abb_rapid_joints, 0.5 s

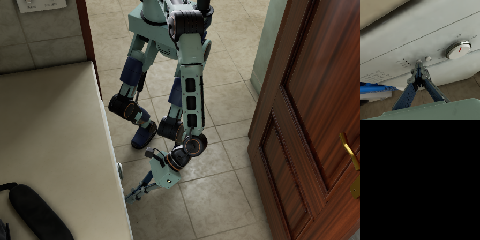R joints -44 75 -7 62 -59 51 -45, 670 275 724, 60 -46 -65, -70 -69 -16, 0. Torso joints 305. Camera 1127 650 1835, -57 -28 -77, -48 88 4
MoveAbsJ [-44.0,75.2,-6.6,62.0,-59.4,51.0,-45.1], vmax, fine, tool0;
g_MoveTo 0.0;
Set_torso [304.5];

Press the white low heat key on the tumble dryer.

MoveAbsJ [-43.8,75.3,-6.7,61.8,-59.4,50.9,-45.2], vmax, fine, tool0;
g_MoveTo 0.3;
